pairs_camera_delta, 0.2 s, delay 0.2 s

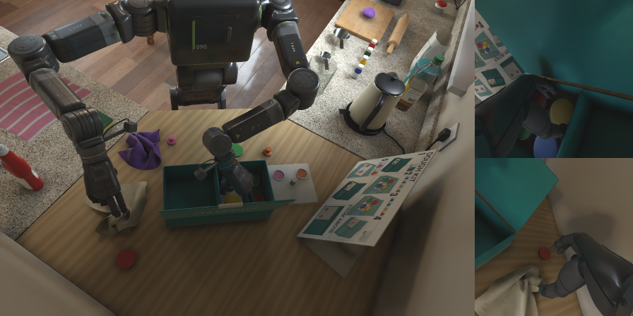R -326 104 842, -12 52 84, 39 81 -45, 74, tips 15 2 125, 24 91 126, 6 91 125, -10 40 66, -21 39 60. L -11 130 995, -17 57 80, -83 -52 20, 62, tips 15 -8 124, 24 -85 126, 6 -85 125, -10 -41 66, -21 -39 60. Base. Camera 988, 12 -52 -85

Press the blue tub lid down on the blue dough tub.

R: position x=+0 y=+0 z=+0 grip=+1 index index_x=+0 index_y=-1 index_z=+0 middle middle_x=+0 middle_y=-1 middle_z=+0 ring ring_x=+0 ring_y=+0 ring_z=+0 little little_x=+0 little_y=+0 little_z=+0 | L: position x=+0 y=-2 z=-4 grip=-1 thumb thumb_x=+0 thumb_y=+0 thumb_z=+0 index index_x=+0 index_y=+0 index_z=+0 middle middle_x=+0 middle_y=+0 middle_z=+0 ring ring_x=+0 ring_y=+0 ring_z=+0 little little_x=+0 little_y=+0 little_z=+0 | base forward=+0 left=+0 turn_left=+0.0
